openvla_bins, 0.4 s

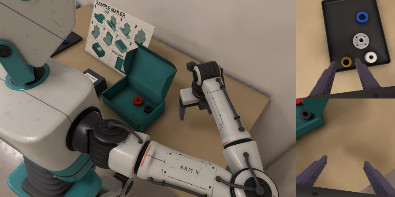R 183 58 783, 8 49 87, 98 -21 2, 100. L -688 -354 1193, 20 43 88, 73 53 -42, 52. Base. Camera 790, 0 -62 -78

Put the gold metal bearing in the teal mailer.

128 128 128 128 128 128 199 129 136 138 128 128 128 104 128 128 128
